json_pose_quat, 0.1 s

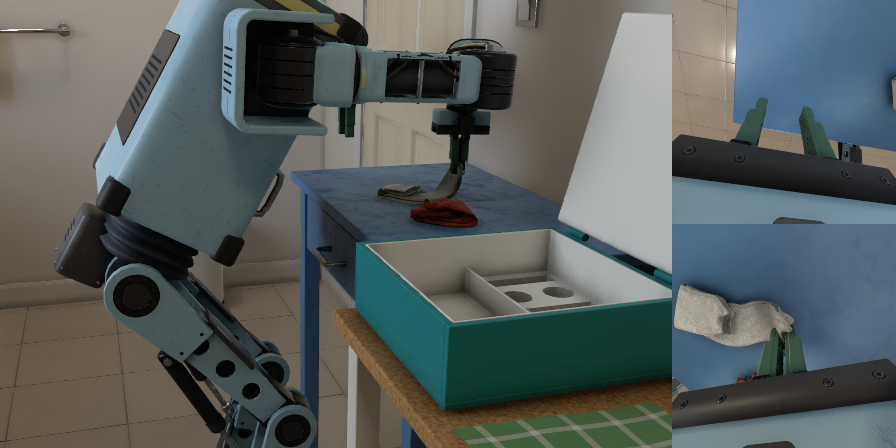R 507 57 213, -1 1 -100, 99 -15 -2, 5. L 350 330 253, -1 0 -100, -1 -100 0, 40. Base. Camera -225 -1420 559, 29 92 -28, 95 -30 1
{"right": {"position": [0.507, 0.057, 0.213], "rotation": [0.008, -0.757, -0.654, 0.003], "gripper": 0.005}, "left": {"position": [0.350, 0.330, 0.253], "rotation": [0.002, 1.000, -0.003, -0.003], "gripper": 0.040}, "base": [0.000, 0.000, 0.000]}

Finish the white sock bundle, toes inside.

{"right": {"position": [0.475, 0.062, 0.235], "rotation": [0.004, -0.785, -0.620, 0.000], "gripper": 0.000}}
